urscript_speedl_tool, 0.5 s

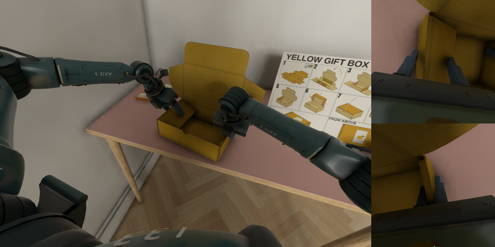R 169 411 409, 20 93 32, 85 -1 -52, 9. L -43 369 501, 45 87 19, 76 -27 -60, 60. Base. Head 24 41. Camera 436, 0 65 76, 100 0 0

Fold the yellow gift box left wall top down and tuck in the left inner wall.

speedl(in_tool([0.000, 0.000, 0.000, 0.00, 0.00, 0.00]), a=5) # right
rq_move(255) # right
speedl(in_tool([-0.009, -0.020, 0.053, 0.53, -0.02, 0.00]), a=5) # left
rq_move(149) # left
set_base([0.000, 0.000, 0.000])
set_head([0.00, 0.00])
